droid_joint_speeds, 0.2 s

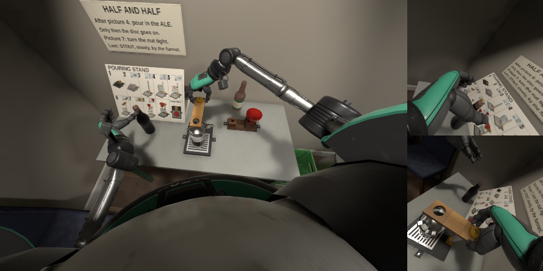R joints 42 36 -46 90 73 -67 -39, 497 -104 249, 3 -2 -100, 32 95 -1, 40, tips 15 19 125, 24 74 126, 6 74 125, -10 40 65, -22 39 59. L joints -19 22 -19 123 126 49 -30, 460 208 292, 91 -33 -27, -35 -94 0, 88, tips 15 5 124, 21 -98 126, 4 -98 125, -13 -98 121, -28 -97 106. Torso joints 412. Base. Head -14 60. Camera 67 -16 704, 47 -12 -87, -24 -97 0

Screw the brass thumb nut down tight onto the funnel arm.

[0.55, -0.48, -0.20, -1.07, 0.73, -1.01, -2.18, 0.58, 0.000, 0.000, 0.000, 0.000, 0.000, 0.000, 0.000, 0.000, 0.000, 0.000, 0.000, 0.000, 0.000, 0.000, 0.000, 0.00, 0.00, 0.00, 0.00, -0.01, 0.00, 0.00, 0.08, 0.000, 0.000, 0.000, 0.000, 0.000, 0.000, 0.000, 0.000, 0.000, 0.000, 0.000, 0.000, 0.000, 0.000, 0.000, 0.000, 0.000, 0.000, 0.00, 0.00, 0.00]
